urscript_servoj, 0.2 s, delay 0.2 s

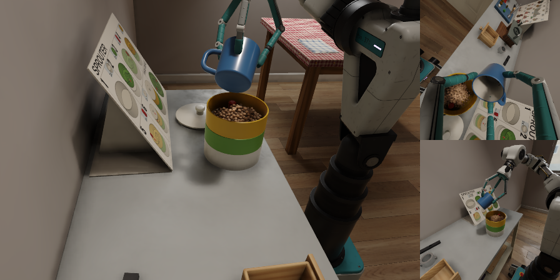R joints 130 46 -92 124 -65 57 -107, 390 69 1133, 21 60 -77, 95 4 30, 70, tips 0 -40 199, 35 20 200, -38 23 199. Torso joints 268. Camera 503 636 1336, -9 -81 -58, -100 7 6
servoj([2.2714, 0.7982, -1.6023, 2.1583, -1.1288, 0.9917, -1.8740])
rq_move(153)
set_thumb([0.000, -0.040, 0.199])
set_index([0.035, 0.020, 0.200])
set_middle([-0.038, 0.023, 0.199])
set_torso([0.268])

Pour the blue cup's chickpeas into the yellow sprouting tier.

servoj([2.2950, 0.9196, -1.6490, 2.0838, -0.9489, 1.2354, -1.7671])
rq_move(175)
set_thumb([0.000, -0.016, 0.194])
set_index([0.006, 0.003, 0.192])
set_middle([-0.006, 0.004, 0.192])
